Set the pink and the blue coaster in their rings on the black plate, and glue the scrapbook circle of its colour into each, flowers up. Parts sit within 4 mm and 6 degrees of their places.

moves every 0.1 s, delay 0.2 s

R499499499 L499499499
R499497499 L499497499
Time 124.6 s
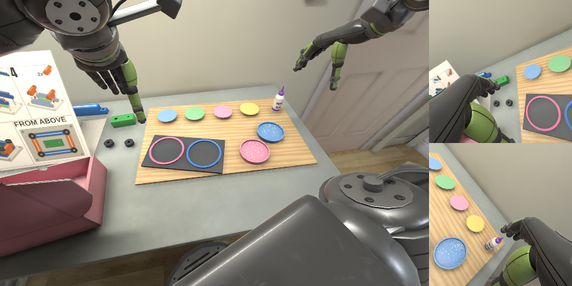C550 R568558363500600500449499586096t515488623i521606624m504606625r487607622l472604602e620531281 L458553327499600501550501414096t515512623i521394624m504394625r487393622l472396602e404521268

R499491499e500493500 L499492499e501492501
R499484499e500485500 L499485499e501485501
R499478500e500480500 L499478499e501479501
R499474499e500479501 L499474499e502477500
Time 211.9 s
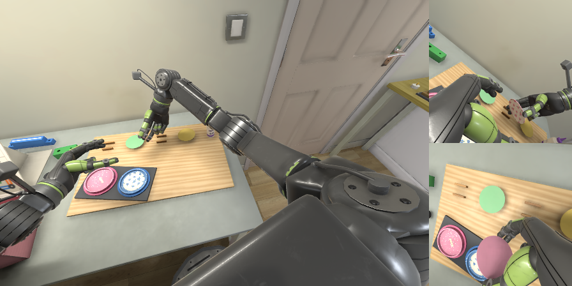C550 R435612353457537418483586548073t515502624i524591626m506590625r490540564l479540558e519588332 L422599328567523570573490433086t515504625i524403626m506403626r490460566l479461559e382590206

R500490482476513502500e512514496 L507511507510496493500
R500490484480511502500e508515494 L505508506508497494500
R500493489486508502500 L504506504505497496500
R501496493492504501500 L502503502502498498500
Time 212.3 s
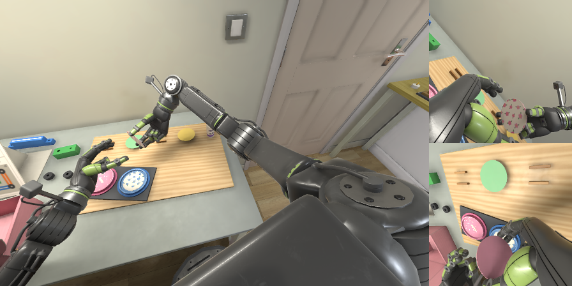C550 R434607346441510420487597521073t515502624i524591626m506590625r490540564l479540558e524593331 L424603331565506575576491435086t515504625i524403626m506403626r490460566l479461559e392604206

R501497497496502501500 L501500500501499499500
L501500500
hold
R501499499500499500500
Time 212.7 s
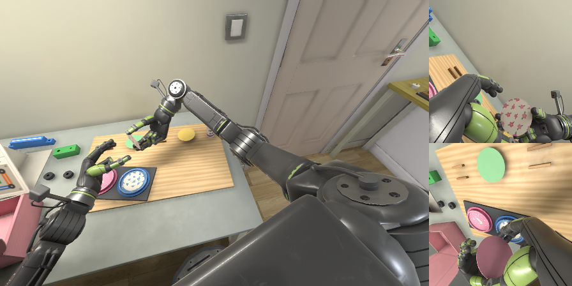C550 R433605344436500423487598511073t515502624i524591626m506590625r490540564l479540558e526597329 L424604332564501577577491437086t515504625i524403626m506403626r490460566l479461559e398611206

L501498499
hold
hold
hold
L503499502
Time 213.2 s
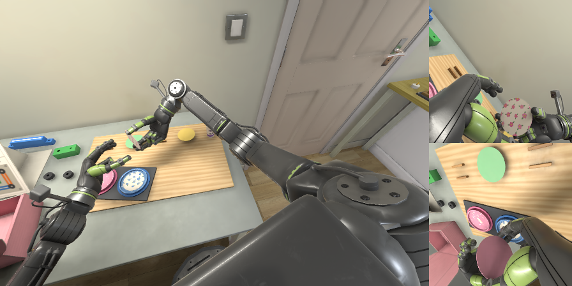C550 R433605344436500423487599511073t515502624i524591626m506590625r490540564l479540558e526597329 L424604332564501577577491437086t515504625i524403626m506403626r490460566l479461559e398611206

L504499505
L507500510
L510500514500499500500
L510500514
L509500512
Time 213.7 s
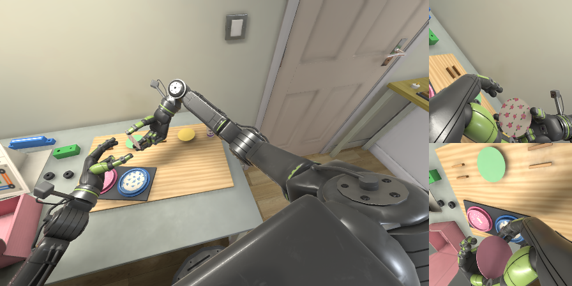C550 R433605344436500423487599511073t515502624i524591626m506590625r490540564l479540558e526597329 L426605336564501577577491437086t515504625i524403626m506403626r490460566l479461559e400613210

L508500510
L507500507
L506499505
L505499504
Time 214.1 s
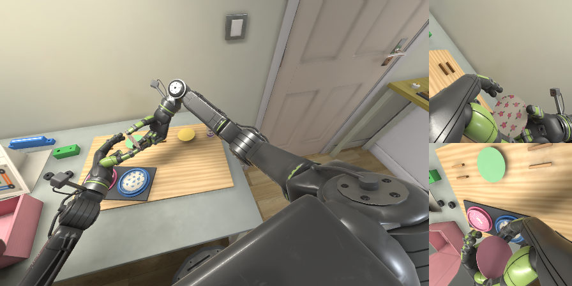C550 R433605344436500423487599511073t515502624i524591626m506590625r490540564l479540558e525597329 L429605341563501578577491437086t515504625i524403626m506403626r490460566l479461559e403615215

L504499503
hold
L501499500
hold
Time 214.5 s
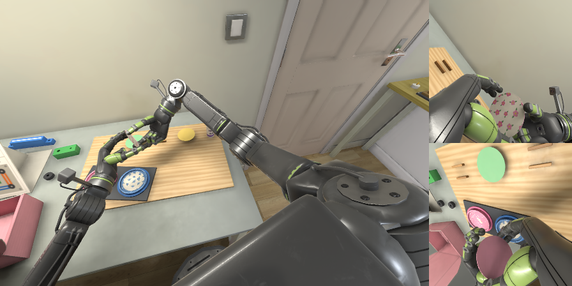C550 R433605344436500423487599511073t515502624i524591626m506590625r490540564l479540558e525597329 L431605343563501578577491437086t515504625i524403626m506403626r490460566l479461559e403615217

hold
Lt500496500i500504500m500505500
hold
Lt500496500
Lt500497500i500503500m500504500
Lt500496500i500503500
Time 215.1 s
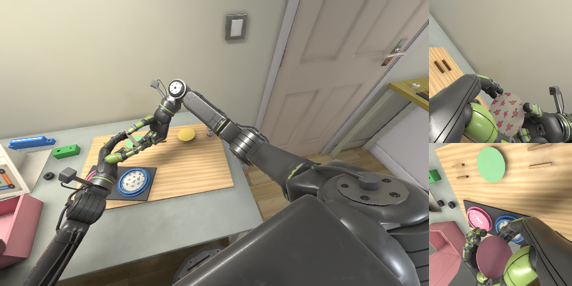C550 R433605344436500423487599511073t515502624i524591626m506590625r490540564l479540558e525597329 L431605343563501578577491437078t515500625i524407626m506407626r490460566l479461559e404615217

Li500503500m500503500
Lt499500500i500499500m500501500
Lr500500499l500500499
Lt500499500i500499500
Lr500500498
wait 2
Lm500501500
hold
Rt500499500i500501500m500501500
Rt500496500i500504500m500504500
Rt500494500i500506500m500506500
Rm500507500r500500501l500500501
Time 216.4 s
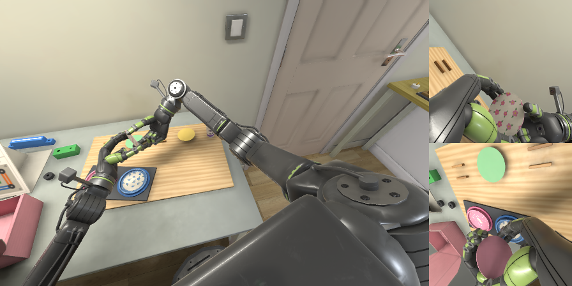C550 R433605344436500423487599511074t515502624i524591626m506590625r490540564l479540558e525597329 L431605343563501578577491437074t515498625i524408626m506410626r490460564l479461558e404615217

Rt500498500
Ri500501500r500500502l500500502
hold
hold
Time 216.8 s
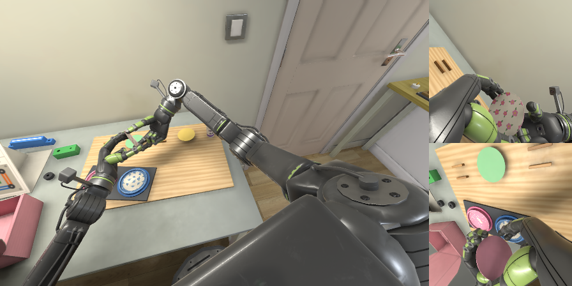C550 R433605344436500423487599511086t515496624i524597626m506597625r490540565l479540558e525597329 L431605343563501578577491437074t515498625i524408626m506410626r490460564l479461558e404615217

hold
R502499501
R504499503
R508499507l500499500
R511499511
R512498513
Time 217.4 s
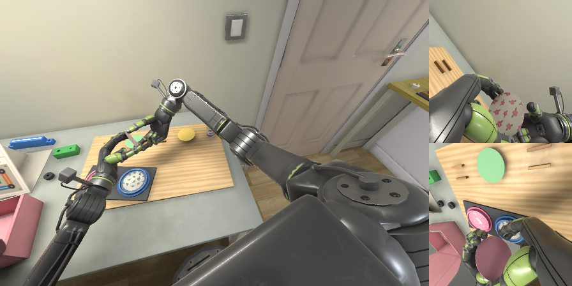C550 R434606345436500423487599511086t515496624i524597626m506598625r490540566l479540560e526596330 L431605343563501578577491437074t515498625i524408626m506410626r490460564l479461558e404615217

R511498512
R509499508
R506500505
hold
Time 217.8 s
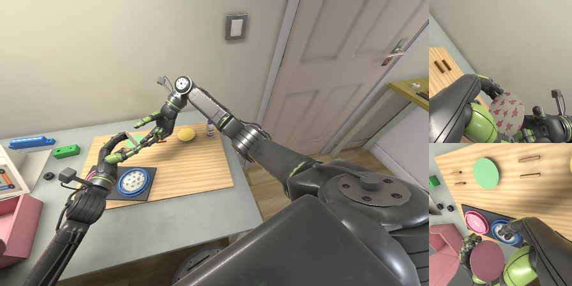C550 R438605350436500423486598511086t515496624i524597626m506598625r490540566l479539560e527594331 L431605343563501578577491437074t515498625i524408626m506410626r490460564l479461558e403615217

hold
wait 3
R500499498
hold
hold
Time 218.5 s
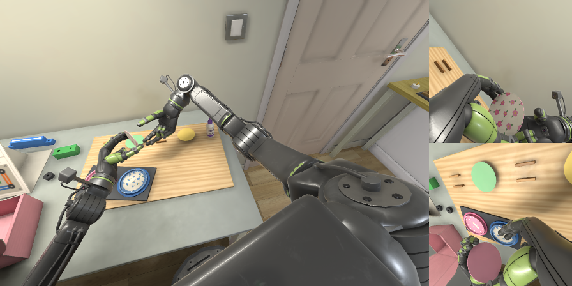C550 R440606352436500423486598511086t515496624i524597626m506598625r490540566l479539560e528594332 L431605343563501578577491437074t515498625i524408626m506410626r490460564l479461558e404615217

hold
L500498497
L498498495
L494499493499500501500
L492500490498500502500e487489493
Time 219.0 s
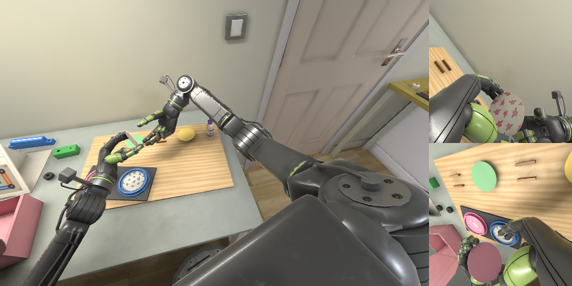C550 R439606352436500423486599511086t515496624i524597626m506598625r490540566l479539560e528594332 L431605343563501578577491437074t515498625i524408626m506410626r490460564l479461558e403615216

L488502489493500506500
L483505489487500511500t499499500
L479507489481500515500
L478509489477499518500
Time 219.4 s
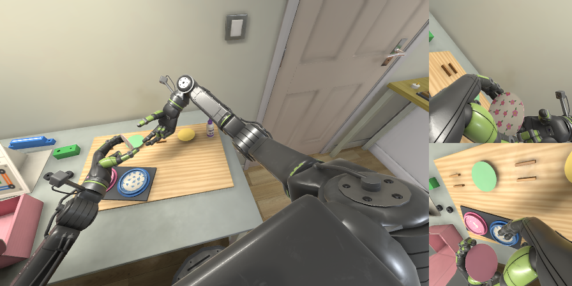C550 R439606352436500423486598511086t515496624i524597626m506598625r490540566l479539560e528594332 L427606339563507578578491438074t515498625i524408626m506410626r490460564l479461558e397610214

L477510489475499520500
L478511489475500520500t501500500
L478511490475500520500
L479511491475500519500
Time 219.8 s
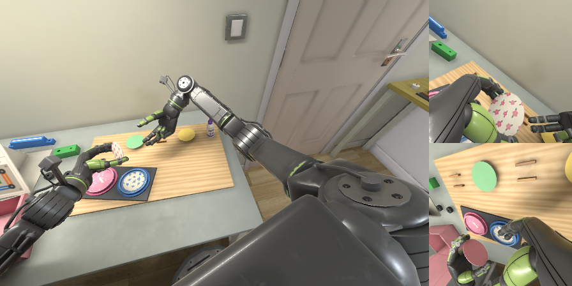C550 R439606352436500423487599511086t515496624i524597626m506598625r490540566l479539560e528594332 L417612335555546570581491442073t514498625i524408626m506410626r490460564l479461558e382590216

L480512491474500519500t500499500
L480512491474500520500e498482527
L479512492475500520500e502485531
L480512493476500519500e505489531
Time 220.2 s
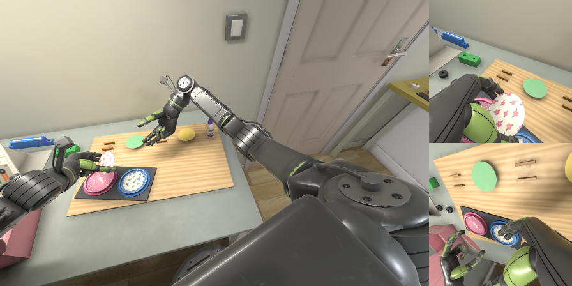C550 R439606352436500423487599511086t515496624i524597626m506598625r490540566l479539560e528594332 L407619329536582545584493446074t515498624i524408626m506410626r490460564l479461558e378580224

L483512493478500518500e507493529
L485510494481500515500e508496526
L490507495487499511500e506497519
L494503497492499507500
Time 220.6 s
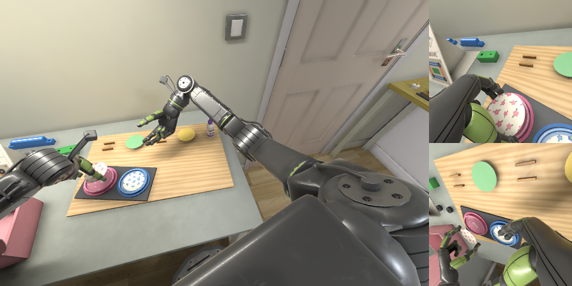C550 R439606352436500423486599511086t515496624i524597626m506598625r490540566l479539560e528594331 L396626324507599508585498447074t515498624i524408626m506410626r490460564l479461558e380574238

hold
L500499499
hold
hold
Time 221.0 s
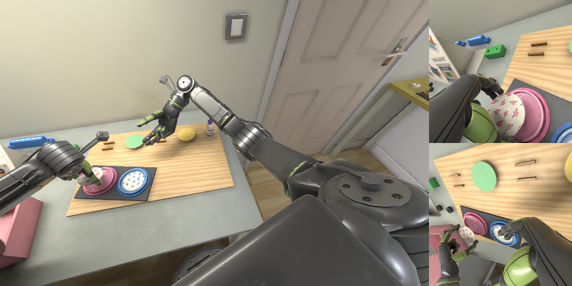C550 R439605351436500423486598511086t515496624i524597626m506598625r490540566l479539560e528594332 L393627323499600497586500448074t515498624i524408626m506410626r490460564l479461558e381573241

L501502500501500500500
L501504502503500499500
L501508503505500498500
L501510504506500498500
L501510503505500498500
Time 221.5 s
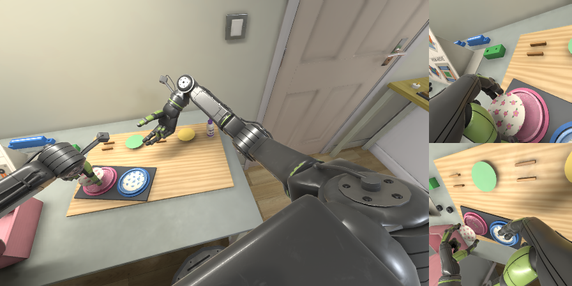C550 R439605352436500423486599511086t515496624i524597626m506598625r490540566l479539560e528594331 L393628323499600499586500448074t515498624i524408626m506410626r490460564l479461558e381574241

L501508502504500499500
L501506500
L501504500
hold
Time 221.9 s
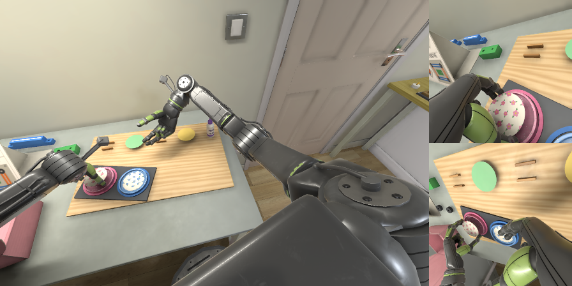C550 R439605352436500423486599511086t515496624i524597626m506598625r490540566l479539560e528594332 L393633325502600507586502448074t515498624i524408626m506410626r490460564l479461558e381577239

L502501499
hold
hold
hold
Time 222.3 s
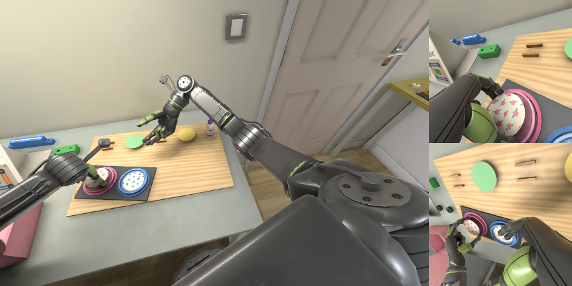C550 R439605352436500423486599511086t515496624i524597626m506598625r490540566l479539560e528594331 L393635326502600507586502448074t515498624i524408626m506410626r490460564l479461558e382578239

hold
Lt500499500m500501500
Lt500502500i500498500m500498500
Lt500504500i500497500m500496500
Li500498500
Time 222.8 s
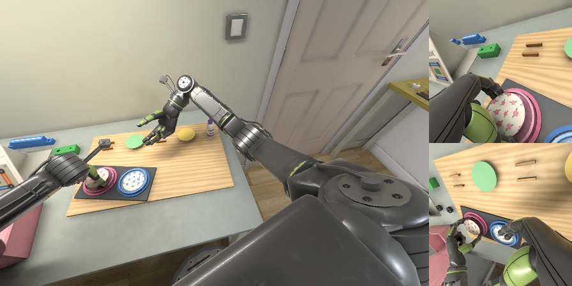C550 R439605352436500423486599511086t515496624i524597626m506598625r490540566l479539560e528594332 L393635325502600507586502448074t515498624i524408626m506410626r490460564l479461558e382578239

Lt500503500i500499500m500496500r500500501
Li500499500m500497500l500500501
hold
Li500499500r500500501
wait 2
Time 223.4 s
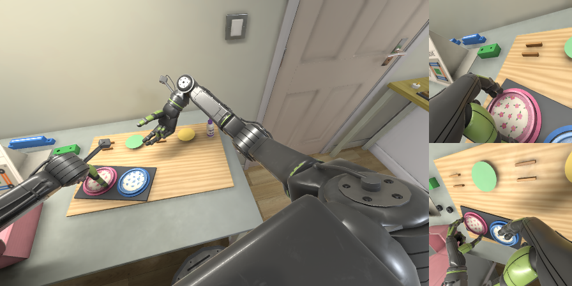C550 R439605352436500423486599511086t515496624i524597626m506598625r490540566l479539560e528594332 L393635325502600507586502448083t515503624i524404626m506404626r490460566l479461559e382578239

L501498499
L501497499
L501496499
L503495498499500499500
L509495495496500496500
L514496492492501494500
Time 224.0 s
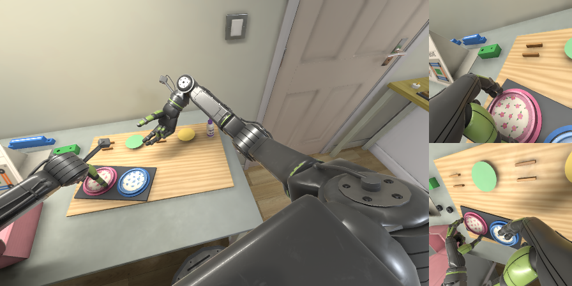C550 R439605352436500423486599511086t515496624i524597626m506598625r490540566l479539560e528594332 L393634325502600507586502448083t515503624i524404626m506404626r490460566l479461559e382577239

L518497490490501493500
L518498490490500493500
L514499492493500494500
L509501495496500496500
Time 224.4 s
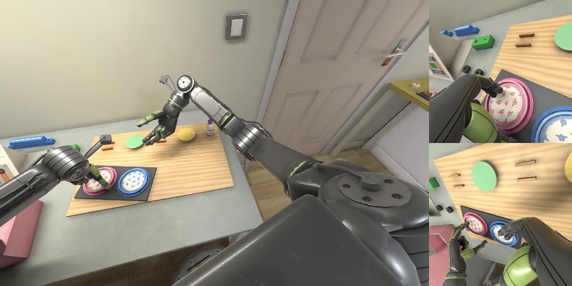C550 R439605352436500423486599511086t515496624i524597626m506598625r490540566l479539560e528594332 L400633321511599495585488448083t515503624i524404626m506404626r490460566l479461559e382576240

L504502497
L501503498
hold
L500501499
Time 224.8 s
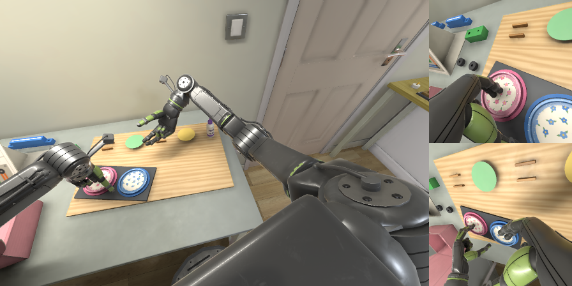C550 R439605352436500423486599511086t515496624i524597626m506598625r490540566l479539560e528594331 L403634320516598490584481449083t515503624i524404626m506404626r490460566l479461559e383577242

hold
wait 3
L501496499t500506500i500494500m500492500
L501492499m500491500e500495503
L501486500m500494499e499492503
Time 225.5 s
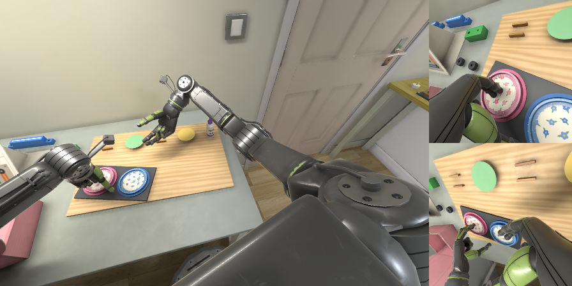C550 R439605352436500423486599511086t515496624i524597626m506598625r490540566l479539560e528594332 L403634320516598490584481449083t515503624i524404626m506404625r490460566l479461559e383577242

L500480500m500500499e498490502
L495476496
L488472493m500501500
L479469487
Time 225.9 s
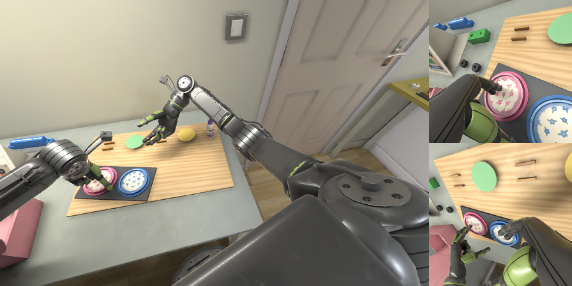C550 R439606352436500423486599511086t515496624i524597626m506598625r490540566l479539560e528594331 L403630319516598490584481449095t515508624i524398626m506397625r490460566l479461559e382575242

L471466482
L465466479
L464466479
L469470482
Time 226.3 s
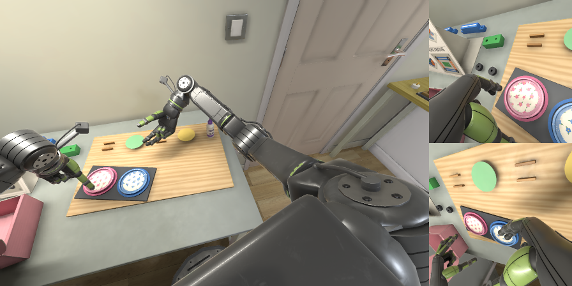C550 R439606351436500423486599511086t515496624i524597626m506598625r490540566l479539560e528594331 L392615313516598490584481449095t515508624i524398626m506398625r490460566l479461559e376567231

L475475485e495486484
L483483489e497490490
L491489494e498493494
L497494497e500498500
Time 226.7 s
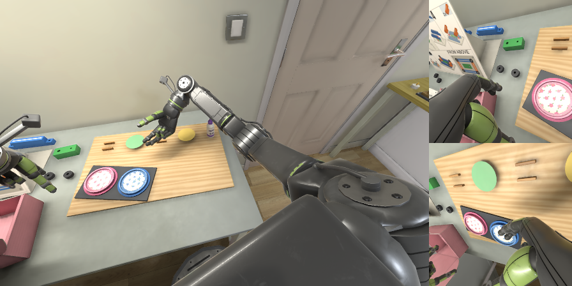C550 R440606352436500423487599511086t515496624i524597626m506598625r490540566l479539560e528594332 L380604306516598490584481449095t515508624i524398626m506398625r490460566l479461559e374562224

Le500499500
hold
hold
hold
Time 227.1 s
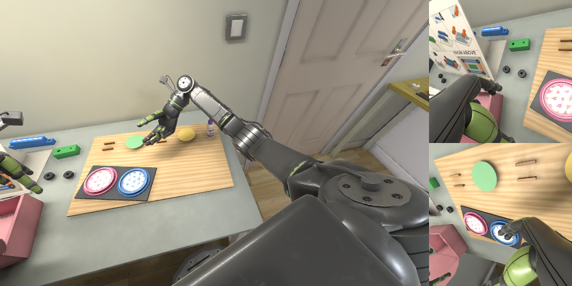C550 R439606352436500423486598511086t515496624i524597626m506598625r490540566l479539560e528594332 L377601305516598490584481449095t515508624i524398626m506398625r490460566l479461559e374560222

hold
hold
hold
hold
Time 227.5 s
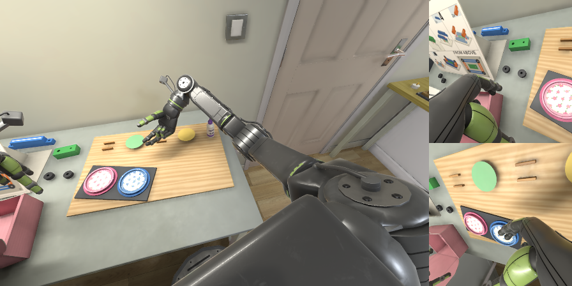C550 R439606352436500423487599511086t515496624i524597626m506598625r490540566l479539560e528594332 L377602305516598490584481449095t515508624i524398626m506398625r490460566l479461559e374560222

hold
hold
hold
hold
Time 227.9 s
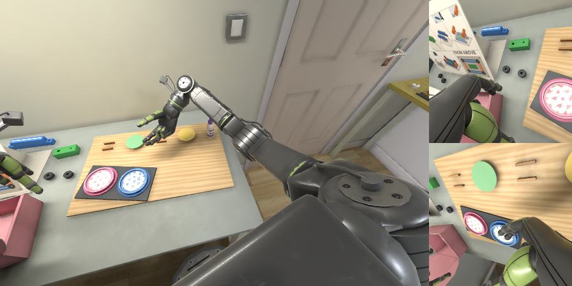C550 R439606352436500423487599511086t515496624i524597626m506598625r490540566l479539560e528594332 L377602305516598490584481449095t515508624i524398626m506398625r490460566l479461559e374560222

hold
hold
hold
hold
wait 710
done
